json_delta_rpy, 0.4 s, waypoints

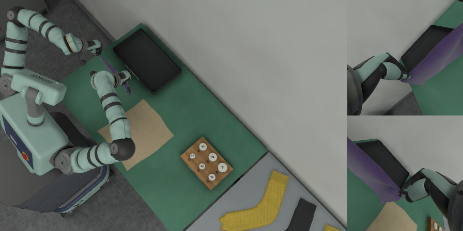R 533 -98 197, 0 0 -100, 100 1 0, 0, tips 13 32 103, 14 44 104, 5 38 52. L 531 98 198, 0 0 -100, -100 -1 0, 0, tips 13 -37 105, 13 -47 107, 5 -38 53. Base. Camera 281 -695 1555, 22 23 -95, 75 -66 1

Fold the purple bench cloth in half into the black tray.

{"right": {"position": {"x": 1.0, "y": -0.3, "z": -0.8}, "rotation": {"roll": 0.0, "pitch": 0.1, "yaw": 0.0}, "thumb": {"thumb_x": 0.4, "thumb_y": 10.8, "thumb_z": -4.1}, "index": {"index_x": 1.4, "index_y": -8.2, "index_z": -3.6}, "middle": {"middle_x": 0.0, "middle_y": 0.1, "middle_z": 0.0}}, "left": {"position": {"x": 1.0, "y": -0.2, "z": -0.7}, "rotation": {"roll": 0.0, "pitch": 0.1, "yaw": 0.0}, "thumb": {"thumb_x": 2.2, "thumb_y": -17.8, "thumb_z": -7.1}, "index": {"index_x": 4.2, "index_y": 21.1, "index_z": -8.3}, "middle": {"middle_x": 0.0, "middle_y": 0.0, "middle_z": -0.2}}, "base": {"forward": 0.1, "left": -0.1, "turn_left": 0.0}}
